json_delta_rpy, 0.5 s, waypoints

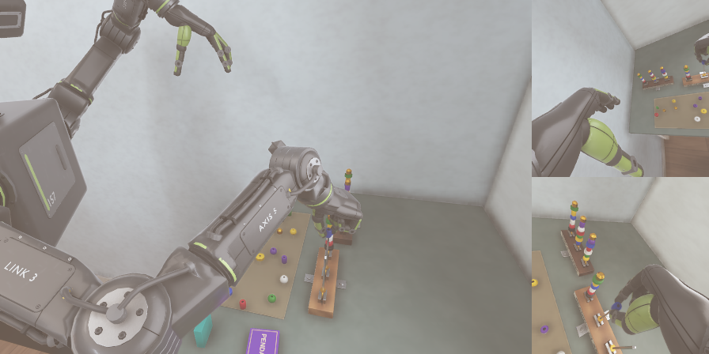R 627 -167 147, -2 17 -99, 99 17 1, 2, tips 15 34 124, 16 58 125, 6 44 69, -10 41 62, -21 40 56. L 425 141 438, 0 0 -100, -100 0 0, 96, tips 15 12 123, 21 -106 124, 4 -106 125, -13 -107 122, -28 -104 102. Base. Camera 393 -632 544, 19 86 -47, 97 -24 -4

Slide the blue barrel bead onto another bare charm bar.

{"right": {"position": {"x": 0.0, "y": -0.1, "z": -78.5}, "grip": 0.00, "thumb": {"thumb_x": -0.2, "thumb_y": 4.1, "thumb_z": -1.1}, "index": {"index_x": 0.9, "index_y": -4.0, "index_z": -1.2}, "middle": {"middle_x": -0.1, "middle_y": -0.3, "middle_z": 0.3}, "ring": {"ring_x": -0.1, "ring_y": 0.2, "ring_z": -0.1}, "little": {"little_x": 0.3, "little_y": 0.0, "little_z": -0.2}}, "left": {"rotation": {"roll": -0.1, "pitch": 0.0, "yaw": 0.0}}}
